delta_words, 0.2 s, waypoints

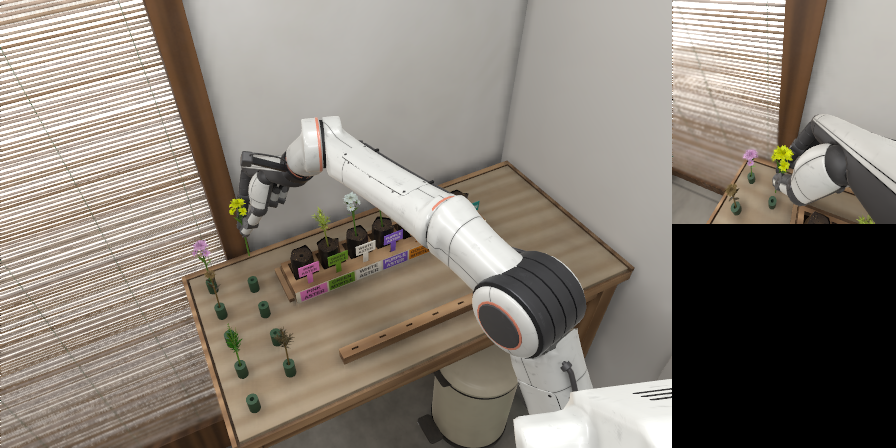R -239 718 777, -43 88 -23, -39 5 92, 0, tips 21 56 176, 23 75 178, 9 64 89, -14 60 80, -31 59 72. Base. Camera 918, -5 68 73, 100 8 0

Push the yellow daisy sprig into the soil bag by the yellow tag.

R right 85 up 29 away 3 ccw 1 open 1t501507498i501494498m500500500r500500500l501500500 B500500500
